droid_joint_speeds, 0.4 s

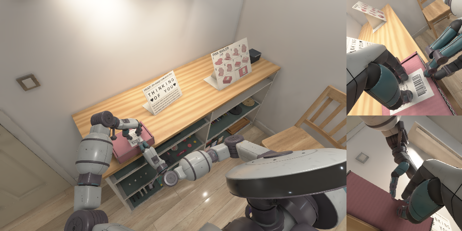R joints 74 22 -83 109 120 82 -91, 722 109 923, 94 2 -34, 34 1 94, 9, tips 21 38 153, 23 78 155, 9 55 92. L joints 95 36 -57 82 96 -78 -52, 803 109 944, 5 -2 -100, 0 100 -2, 27, tips 24 -37 152, 30 -84 155, 6 -86 154. Torso joints 413. Base. Camera 152 284 1839, 53 -39 -75, -60 -80 -1

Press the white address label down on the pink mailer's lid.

[0.00, 0.00, 0.00, 0.00, 0.00, 0.00, 0.00, 0.92, 0.000, 0.000, 0.000, 0.000, 0.000, 0.000, 0.000, 0.000, 0.000, 0.07, -0.14, 0.01, -0.29, -0.01, -0.05, -0.14, 0.62, -0.007, 0.017, 0.000, 0.000, -0.006, 0.001, 0.000, 0.003, -0.001, 0.000, 0.000, 0.000, 0.000]
